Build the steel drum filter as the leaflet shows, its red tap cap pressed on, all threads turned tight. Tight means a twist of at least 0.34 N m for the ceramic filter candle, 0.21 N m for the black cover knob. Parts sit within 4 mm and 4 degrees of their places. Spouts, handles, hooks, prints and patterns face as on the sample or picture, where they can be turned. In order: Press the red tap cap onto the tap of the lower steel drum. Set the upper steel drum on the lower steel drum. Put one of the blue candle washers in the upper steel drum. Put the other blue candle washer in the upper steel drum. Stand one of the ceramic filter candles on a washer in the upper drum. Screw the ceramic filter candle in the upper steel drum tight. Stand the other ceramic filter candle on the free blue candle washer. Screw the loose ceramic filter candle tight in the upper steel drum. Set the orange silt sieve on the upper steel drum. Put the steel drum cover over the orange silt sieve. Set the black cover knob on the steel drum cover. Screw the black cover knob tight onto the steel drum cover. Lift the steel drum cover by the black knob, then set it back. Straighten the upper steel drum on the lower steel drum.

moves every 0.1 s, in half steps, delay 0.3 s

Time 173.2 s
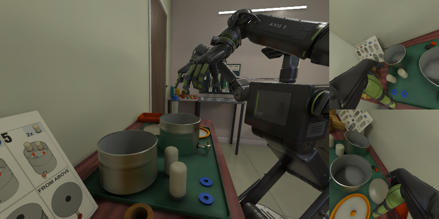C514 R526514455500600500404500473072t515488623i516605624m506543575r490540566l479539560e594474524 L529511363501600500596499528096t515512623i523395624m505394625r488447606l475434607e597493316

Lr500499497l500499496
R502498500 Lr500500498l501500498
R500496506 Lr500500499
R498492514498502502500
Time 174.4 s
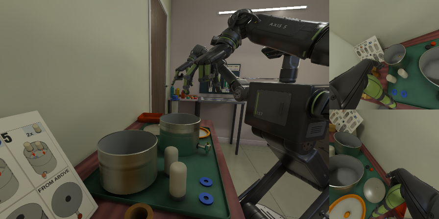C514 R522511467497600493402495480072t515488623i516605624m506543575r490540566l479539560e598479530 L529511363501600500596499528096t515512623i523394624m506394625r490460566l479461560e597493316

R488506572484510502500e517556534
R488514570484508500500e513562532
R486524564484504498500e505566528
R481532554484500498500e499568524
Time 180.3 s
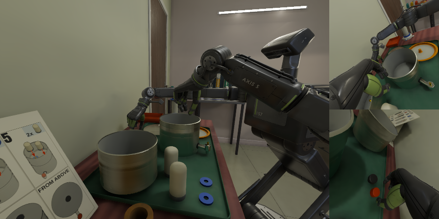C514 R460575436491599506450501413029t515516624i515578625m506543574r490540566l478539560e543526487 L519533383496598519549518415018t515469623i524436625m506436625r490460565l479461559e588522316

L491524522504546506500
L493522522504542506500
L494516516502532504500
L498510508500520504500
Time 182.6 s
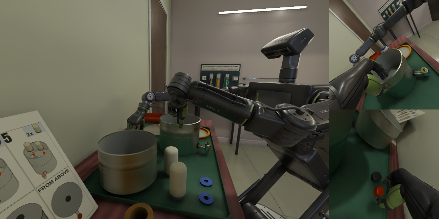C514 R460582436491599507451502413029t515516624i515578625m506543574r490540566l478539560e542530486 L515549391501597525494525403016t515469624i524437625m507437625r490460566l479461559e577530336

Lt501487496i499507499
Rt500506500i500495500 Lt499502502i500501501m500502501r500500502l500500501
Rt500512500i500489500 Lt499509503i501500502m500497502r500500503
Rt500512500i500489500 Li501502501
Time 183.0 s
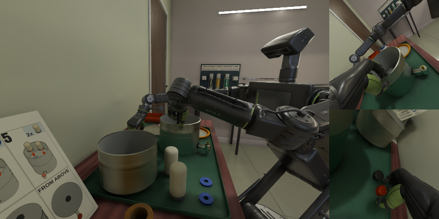C514 R460584436491599507450501413029t515516624i515578625m506543574r490540566l478539560e543531486 L515552391501597525494525403004t516461622i523441624m506442623r490460564l479461558e577531335

Rt500504499i500497499 Li500504500
Rt501517495i502483495m500500498r500500498l501500498 Lt500502500i500506500
Rt503532487i505468487m500500497r500500497 Li500505500
Rt505541481i507461481m500500497l501500497 Lt501488497i499505498m500505498r500500499
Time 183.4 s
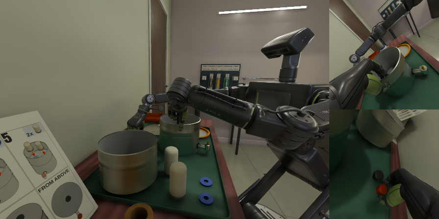C514 R460584436491599507450501413015t515526625i515569625m506543574r490540566l478539560e543531486 L515552391501597525494525403011t515467625i524443626m506440625r490460566l478461559e577531335

Rm500500497r500500497 Lt503472489i497512494m499512494r500500497l501499498
Ri505462481m500500497r500500497l501500497 Lt505460479i495518490m499518490
Rt508539481m500500497r500500497 Lt505464479i495519490m499515492r500500497l501499497
Rt508537483i506464483m500500497r500500497l500501498 L504496500t505465480i494520489m498515492r500500497
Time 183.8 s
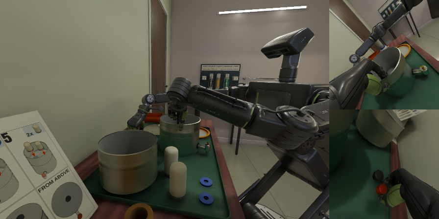C514 R460584436491599507450501413012t513528623i517567624m506543571r490540563l479539557e543531486 L515552391501597525494525403003t515463623i524447625m506442624r490460566l478461559e577531335

Rt507534485i505466485m500500497r500500497l500500498 Ll500500498
Rt506533486i505468486m500500497l500500498 Li493521489r500500497l500500498
Rt505531487i504470488m500500497r500501498l500501498 Lt507465479m503515491l500500498
Rt506530488i503471488m500500497 Lr500499497l500499498
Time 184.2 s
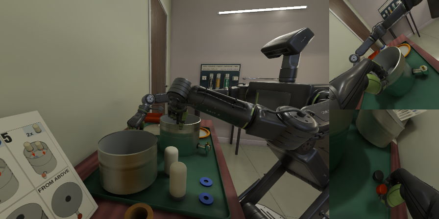C514 R460584436491599507450501413012t514528624i515567624m506544568r490540560l479540554e543531486 L515552391501597525495525403000t515459622i524447625m503446623r490460562l479460556e577531335

Rt506527490i501473490m500501498r500501499l500501499
R504498498t506519494i500481494m500501498r500501498l500501499 Lm502516491r500499498l500499498
Rt503512497i502488497
Rt501512497m500501499r499501499l500501499 Lr500499498l500499498
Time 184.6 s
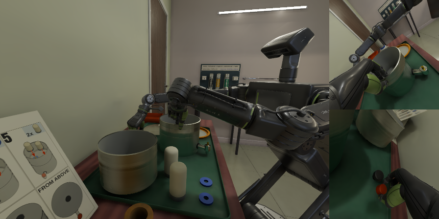C514 R460584436491599507450501413012t514528624i516567624m506544564r490541558l479541552e543531486 L515552391501597525494525403000t514459622i524447625m503446623r490459559l478459553e577531335

Rt500512497r499502499
Rt500514497i502487497
R504496500t500517495i503484496 Lr499499499
R504486500t500518495i503483495
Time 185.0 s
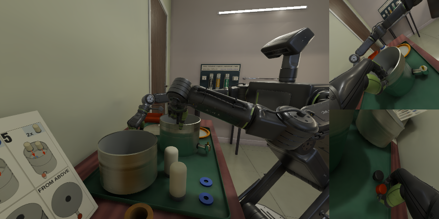C514 R460584436491599507450501413014t517527624i515567625m506545562r490542556l478542551e543531486 L515552391501597525494525403000t515459622i524447625m505446623r490458557l478458551e577531335

R504472500t500518495i503482495
R506450500t501519494i503481494 L504498498
R512430500500498500500
R528410501500494500500t501520494i502480494
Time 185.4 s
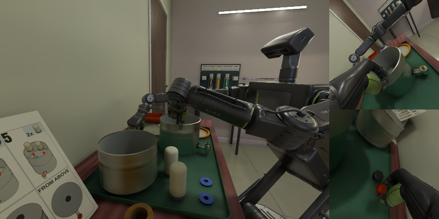C514 R460583436491599507450501413014t516527624i515567625m506545562r490543555l478542551e543531486 L515552391501597525494525403000t515459622i524447625m505446623r490457556l478458551e577531335

R542402501500490500500e513452536 L504500500
R550398503500490500500t502521493i503479493
R554402503502488500500t502524492i504476492
R560404500500486500500t502527490i504473490 L502500500
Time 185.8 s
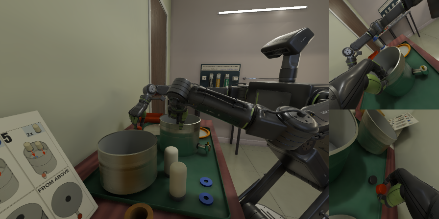C514 R463567436490599506453501412014t516528624i515567625m506545562r490543555l478542551e543525489 L515552391501597525494525403000t515459622i524447625m505446623r490457556l478458551e577531335

R570410494500486498500t503530488i505470488
R580424486500486498500t503532487i506469487e519466532 Lt505466480i494522488
R589438478500486500500
R597454472500486500500t502530488
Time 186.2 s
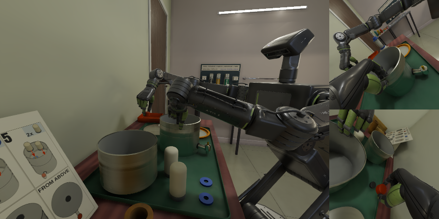C514 R475547437489599505461501408013t516528624i515567625m506545562r490543555l478542551e547515498 L515552391501597525494525403000t515459622i524447625m505446623r490457556l478458551e577532335

R601468465500486498500t502528489i505471488
R603480461500486498500t502527490i505473490
R603488459500486498500t502525491i503474490e512490516
R603494457500486498500t505528490i499471488
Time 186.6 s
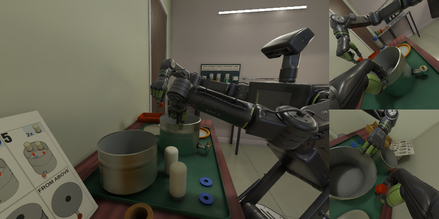C514 R494535432488599504471501404012t516529624i515567625m506545562r490543555l478542551e551509506 L515552391501597525494525403000t515459622i524447625m505446623r490457556l478458551e577531335

R605496457500486500500t507529489i501470487
R603496457500486500500t506528489i504472489
R603498457500486498500t504526491i505474491
R601506453500486498500t502524492i504476492e496486486
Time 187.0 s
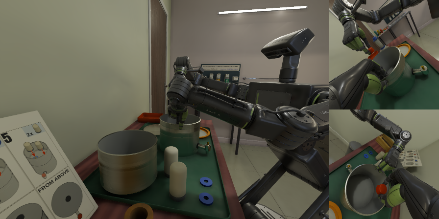C514 R517532423488599503481501402012t515528624i515567625m506545562r490543555l478542551e554507510 L515552391501597525494525403000t515459622i524447625m505446623r490457556l478458551e577531335

R595516450500484500500t500517495i503483495e491486478
R577538444500484500500t499514496i501486496e481498466
R555562441500486498500t499511497i502489497e475512459
R525578445500490498500t500509498i502490498
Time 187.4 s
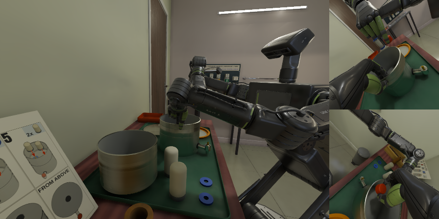C514 R538533413488599502492501400013t517528624i515567625m506545562r490543555l478542551e554505509 L515552391501597525494525403000t515459622i524447625m505446623r490457556l478458551e577531335

R503582454500492500500t500511497i502489497
R495564466498494500500t500515496i502484496m500500501
R495542478498496500500t501519494i503481494
R498516490t501518495i503482495
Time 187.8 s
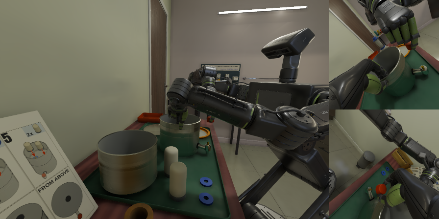C514 R547547401488599501501502400014t516527624i515567625m506545562r490543555l478542551e549507501 L515552391501597525494526403000t515459622i524447625m505446623r490457556l478458551e577531336

Rt500514496i502487496
R502498500
R502498500
Ri502486496
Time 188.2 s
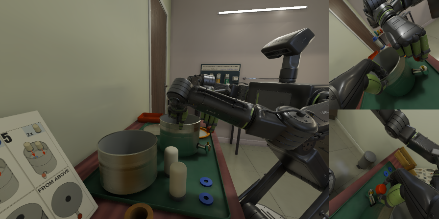C514 R546556397488599500504501400013t516528624i515567625m506545563r490543555l478542551e547512496 L515552391501597525494525403000t515459622i524447625m505446623r490457556l478458551e577531335

hold
R502504500t501515496i503485496
R500514500
R500526500502500502500
R498538500 Lt506467481i494523487m499517489
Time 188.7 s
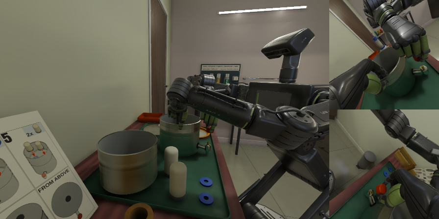C514 R546556397488599500504501400014t515528624i515567625m506545563r490543555l478542551e547512496 L515552391501597525494525403000t515459622i524447625m505446623r490457556l478458551e577531335

R500542500502500502500i502484496
R498536500e498510498
R500528500500500502500 L504500498m498515491
R502520500500500502500
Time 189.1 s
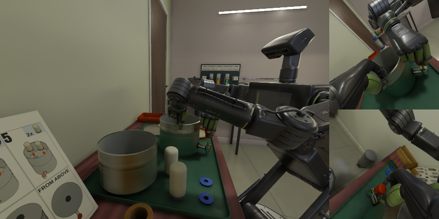C514 R545563397487599501504502400014t515528624i516567625m506545563r490543555l478542551e546515496 L515552391501597525494525403000t515459622i524447625m506446623r490457556l478458551e577531335

R502516500
R502514500t501514497i502486496 Lm499516490
R502510500
Rt501513497i501486496
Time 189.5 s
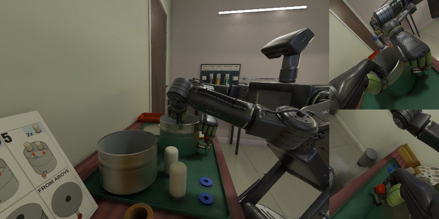C514 R545569398486599502504502400014t515528624i516567625m506545563r490543555l478542551e546517496 L515552391501597525494525403000t515459622i524447625m505446623r490457556l478458551e577531335

hold
Ri501487496
Rt501512497
R502498498t500511497i502488497
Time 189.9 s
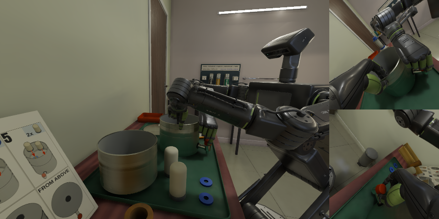C514 R545571398486599502504502400014t515527624i515567625m506545563r490543555l478542551e546518496 L515552391501597525494525403000t515459622i524447625m506446623r490457556l478458551e577531335

hold
R502504500t500512497
R502510500
R500516500
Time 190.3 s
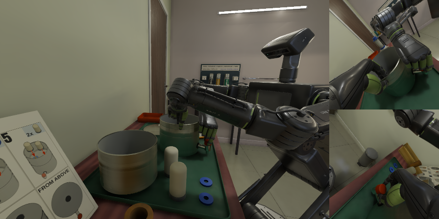C514 R545571398486599502504502400014t516527624i515567625m506545563r490543555l478542551e546518496 L515552391501597525494525403000t515459622i524447625m506446623r490457556l478458551e577531335

R500522500t500516495i502484495
R500526502t501520494i503481494
R500528502t502524492i504477492
Rt503531488i505471488
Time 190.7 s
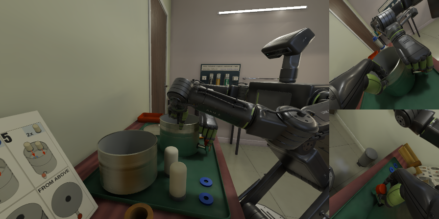C514 R545572397486599501504502400013t515527624i515567625m506545563r490543555l478542551e546519496 L515552391501597525495525403000t515459622i524447625m506446623r490457556l478458551e577531335

R498526504t504536484i506466484
Rt505538483i506463482
Rt505539481i504461480
R500522506t506538482i506462481
